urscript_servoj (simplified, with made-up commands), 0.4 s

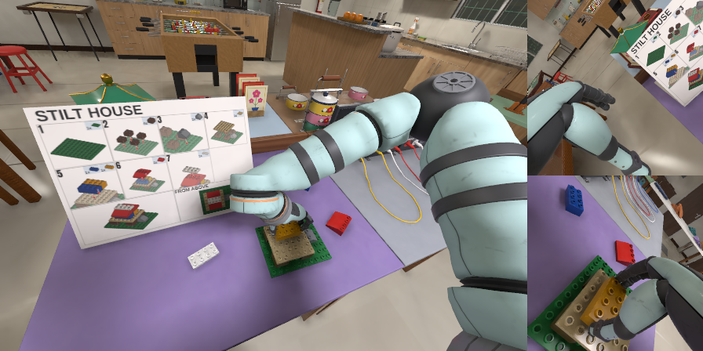R joints 119 57 -107 126 -126 121 -41, 420 -207 834, 0 0 -100, -3 -100 0, 58, tips 13 7 105, 17 77 105, 4 78 105. L joints -44 110 111 112 145 -121 82, 394 338 1154, 0 0 -100, -100 0 0, 81, tips 13 10 103, 18 -89 104, 3 -90 105. Torso joints 134. Base. Head -21 29. Camera 222 -31 1243, 65 -31 -69, -34 -93 10
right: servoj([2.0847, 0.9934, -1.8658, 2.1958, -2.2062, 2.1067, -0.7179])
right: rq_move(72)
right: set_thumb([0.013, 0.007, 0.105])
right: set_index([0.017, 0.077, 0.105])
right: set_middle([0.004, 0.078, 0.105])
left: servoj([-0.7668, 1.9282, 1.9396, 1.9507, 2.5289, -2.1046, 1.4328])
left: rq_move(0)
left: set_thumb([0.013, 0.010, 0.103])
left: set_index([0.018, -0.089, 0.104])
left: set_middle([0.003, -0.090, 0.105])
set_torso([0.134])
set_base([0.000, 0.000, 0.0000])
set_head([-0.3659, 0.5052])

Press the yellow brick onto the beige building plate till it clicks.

right: servoj([2.0649, 0.9845, -1.8705, 2.1887, -2.2167, 2.0924, -0.7068])
right: rq_move(119)
right: set_thumb([0.015, 0.040, 0.097])
right: set_index([0.017, 0.056, 0.104])
right: set_middle([0.003, 0.066, 0.104])
left: servoj([-0.7663, 1.9341, 1.9403, 1.9450, 2.5290, -2.1078, 1.4344])
set_torso([0.133])
set_base([0.000, 0.000, 0.0005])
set_head([-0.3637, 0.5053])
